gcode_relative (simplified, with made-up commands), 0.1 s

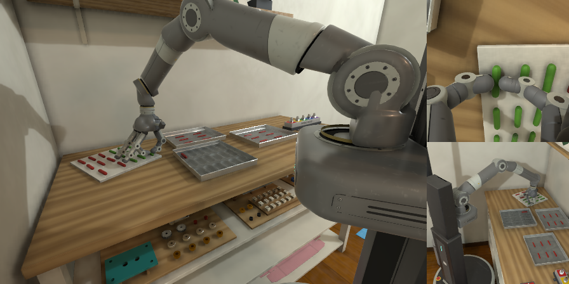R 744 -171 16, 3 9 -100, 30 95 9, 6, tips 0 -18 159, 30 123 158, 0 11 160, -30 123 158. Base. Camera 177 454 332, 37 -87 -32, -92 -38 -3

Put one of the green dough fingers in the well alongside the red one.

G91 G1 X0.1 Y0.0 Z2.8 A0.0 B0.0 C0.0 S1.3
M100 (thumb) 0.0 -2.0 0.0
M100 (middle) 0.0 2.6 0.0
